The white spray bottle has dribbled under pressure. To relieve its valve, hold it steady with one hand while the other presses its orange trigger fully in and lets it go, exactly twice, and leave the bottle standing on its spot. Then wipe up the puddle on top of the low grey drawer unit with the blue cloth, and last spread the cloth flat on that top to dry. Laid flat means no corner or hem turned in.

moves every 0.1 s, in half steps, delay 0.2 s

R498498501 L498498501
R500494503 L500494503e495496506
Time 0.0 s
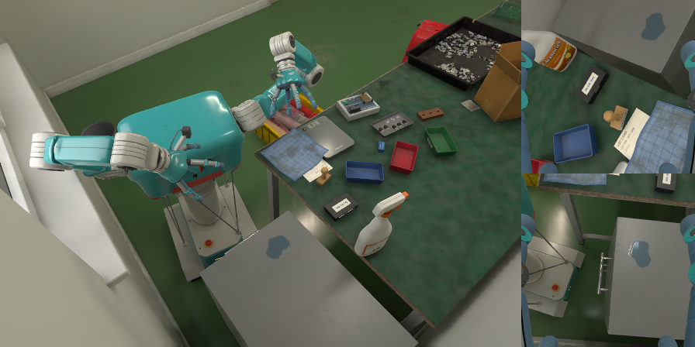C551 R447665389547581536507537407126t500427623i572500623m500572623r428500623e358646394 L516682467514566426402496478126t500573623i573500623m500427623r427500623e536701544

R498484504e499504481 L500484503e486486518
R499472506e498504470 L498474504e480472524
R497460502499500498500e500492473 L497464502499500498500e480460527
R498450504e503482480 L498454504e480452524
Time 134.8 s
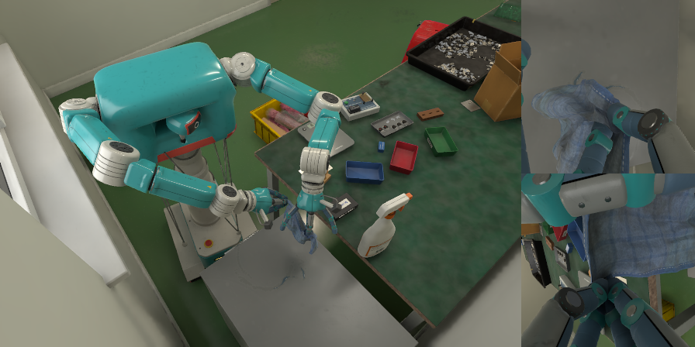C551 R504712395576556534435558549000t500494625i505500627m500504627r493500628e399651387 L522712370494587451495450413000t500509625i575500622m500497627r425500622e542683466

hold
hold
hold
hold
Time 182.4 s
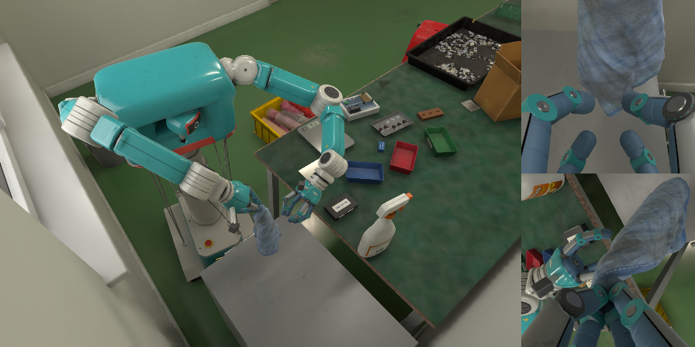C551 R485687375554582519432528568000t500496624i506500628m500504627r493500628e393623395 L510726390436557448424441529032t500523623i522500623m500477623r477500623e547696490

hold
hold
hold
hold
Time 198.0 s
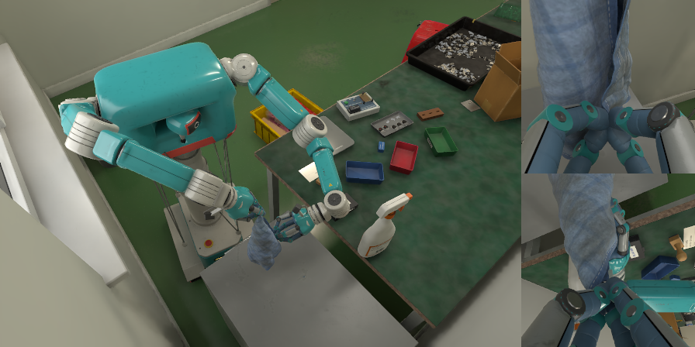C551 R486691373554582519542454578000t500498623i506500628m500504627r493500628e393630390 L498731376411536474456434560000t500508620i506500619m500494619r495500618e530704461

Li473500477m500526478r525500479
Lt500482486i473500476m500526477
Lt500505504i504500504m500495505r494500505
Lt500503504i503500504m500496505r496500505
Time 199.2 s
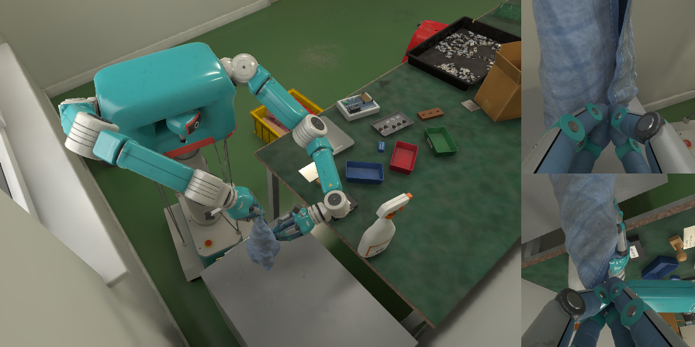C551 R486691373554582519542454578000t500498623i506500628m500504627r493500628e393630390 L498731376411536474456434560002t500507626i507500628m500492627r492500627e530704461

Lt500474482i462500475m500538475r536500475
Lt500466472i451500457m500549457r547500458
Lt500467472i451500455m500549455r547500457
Lr547500457
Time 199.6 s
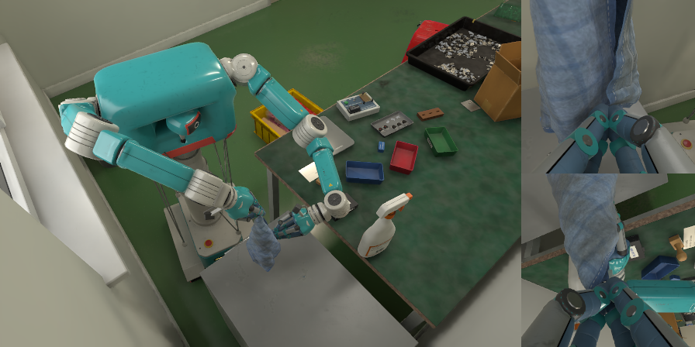C551 R486691373554582519542454578000t500498623i506500628m500504627r493500628e393630390 L498731376411536474456434560000t500505625i505500627m500495628r495500627e530704461

Lt500468473
Lr547500456
hold
Lt500499498i498500496m500502496r502500496
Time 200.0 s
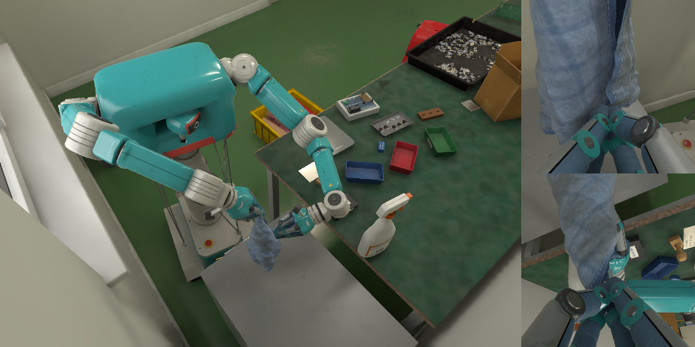C551 R486691373554582519542454578000t500498623i506500628m500504627r493500628e393630390 L498731376411536474456434560000t500504625i505500627m500495627r495500627e530704461

Li499500496r501500496
Lt500477484i466500475m500534475r533500476
Lt500467474i452500459m500548459r547500460
Li452500459m500548459r547500460
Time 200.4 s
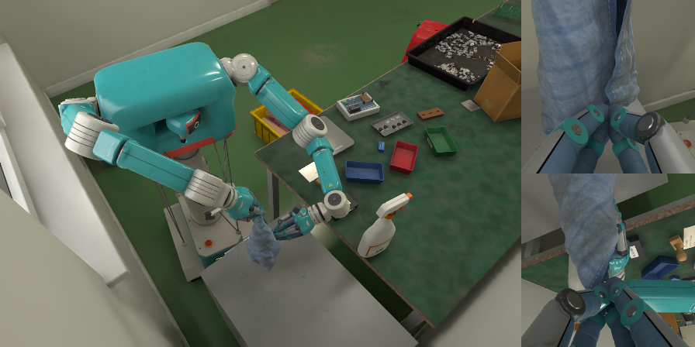C551 R486691373554582519542454578000t500498623i506500628m500504627r493500628e393630390 L498731376411536474456434560000t500505624i506500626m500494626r494500626e530704461

Lt500469475i452500457m500548457r547500458
Li452500456m500548456r547500457
Li452500455r547500456
hold
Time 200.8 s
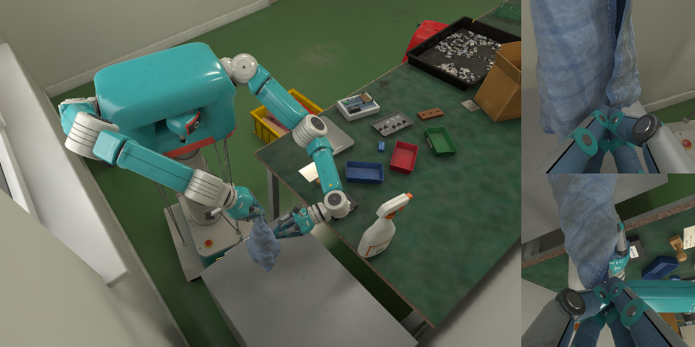C551 R486691373554582519542454578000t500498623i506500628m500504627r493500628e393630390 L498731376411536474456434560000t500504624i505500627m500495627r495500627e530704461

hold
hold
Lt500498499i494500498m500505498r504500498
Lt500500499i499500496m500501496r502500496
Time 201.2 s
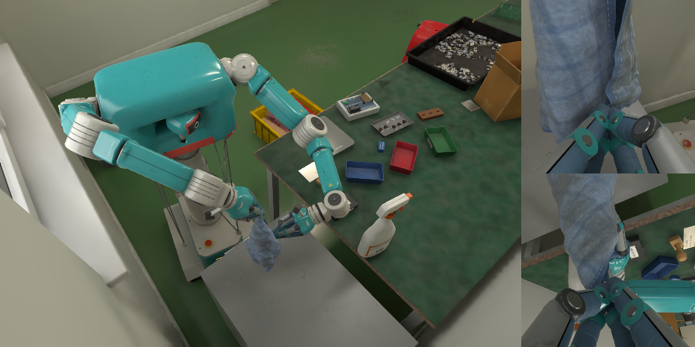C551 R486691373554582519542454578000t500498623i506500628m500504627r493500628e393630390 L498731376411536474456434560000t500504624i505500628m500495627r495500628e530704461

Lt500482487i472500477m500527477r528500477
Lt500470476i453500460m500547460r546500461
Lt500469475i451500458m500548459r547500459
Lt500470476r547500459
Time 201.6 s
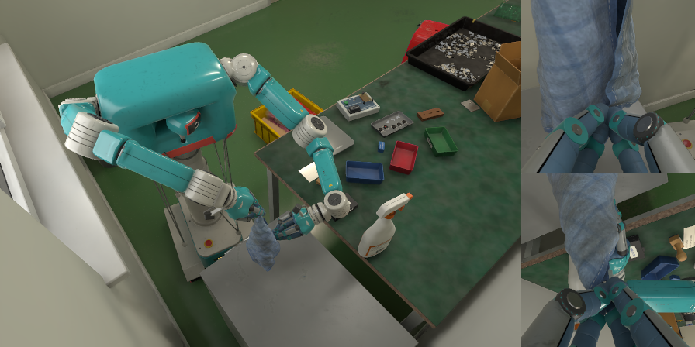C551 R486691373554582519542454578000t500498623i506500628m500504627r493500628e393630390 L498731376411536474456434560000t500503623i506500627m500495627r494500627e530704461

Lt500470476i451500455m500548456r547500457
hold
hold
hold
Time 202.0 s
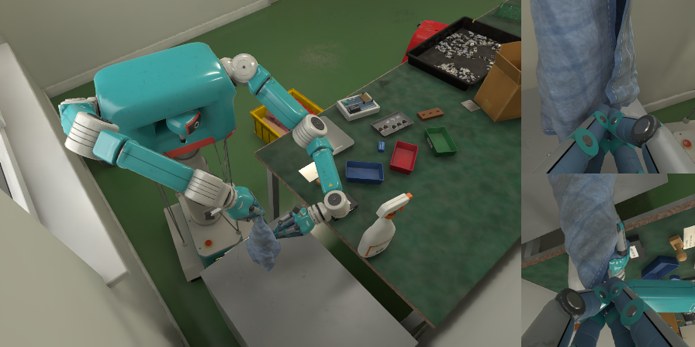C551 R486691373554582519542454578000t500498623i506500628m500504627r493500628e393630390 L498731376411536474456434560000t500503624i505500628m500495627r494500628e530704461

hold
Lt500500499i495500498m500505498r504500498
Lt500501499i498500496m500501496r502500496
R498498501502502499500 L500496503i498500496r502500496
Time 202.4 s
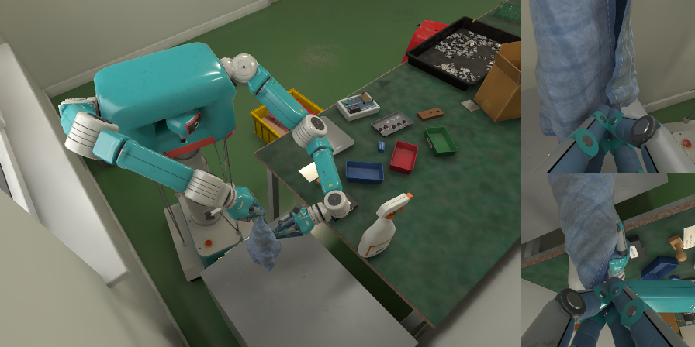C551 R486691373554582519542454578000t500498623i506500628m500504627r493500628e393630390 L498731376411536474456434560000t500504624i506500628m500495628r494500628e530704461

R497498500503506500500 L502496503502496499500t500475482i459500470m500540470r540500471
R493498497506512501500 L506496505502494496500t500469475i450500457m500549458r549500458
R492498496510516500500 L509494509504492495500t500470476m500547459r547500459
R490500493513520501500 L510492510505490494500i452500456m500547457r547500458
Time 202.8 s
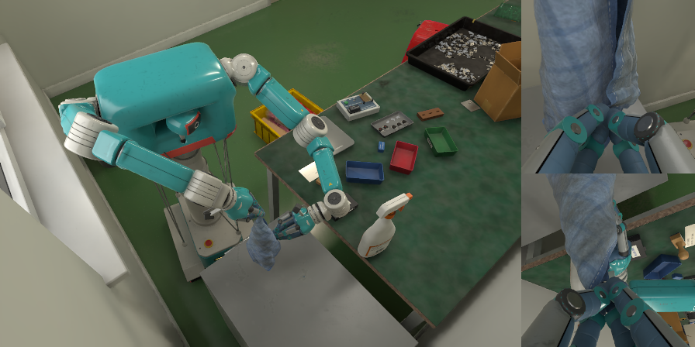C551 R485691373555582518547452574000t500498623i506500628m500504627r493500628e392629390 L499730377412538472452434558000t500502623i506500627m500495627r494500627e531704463

R489504491514524502500 L511492512504488492500m500547456r547500457
R490502493514524502500 L511492512504488492500i451500455m500548456
R491502494514520502500 L511492512504488495500r548500456
R493500493510514500500 L507492507502492496500
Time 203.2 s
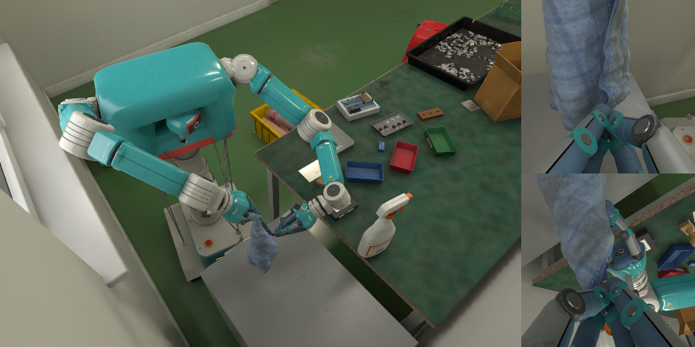C551 R484692371557580518558446561000t500498623i506500628m500504627r493500628e390628389 L501730379417544466445435552000t500502623i506500628m500495627r494500628e535703469

R494500495506510501500 L505494504502496496500t500470476
R496498498503506500500 L502496503
hold
Lt500501499i498500496m500502496r502500496
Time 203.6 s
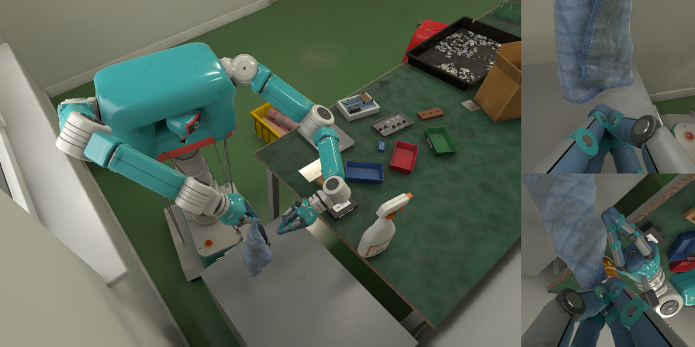C551 R482693369558580517563443553000t500498623i506500628m500504627r493500628e389628389 L503729380419547464441435548000t500502624i506500628m500495627r494500628e537703472

R500498503 Lm500501496
Lt500501499i498500496r502500496
Lt500498498i493500495m500506495r507500495
Li491500495m500508495r509500495
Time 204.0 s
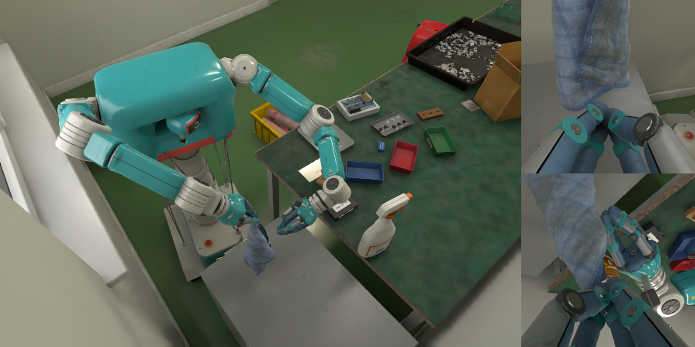C551 R483693369558580518563443553000t500498623i506500628m500504627r493500628e389628389 L503729380419546464441435548000t500504623i509500626m500493626r491500626e537703472

R498498504 Lt500497498i490500495m500509495r510500495
Lm500509495
Li491500495r509500495
hold
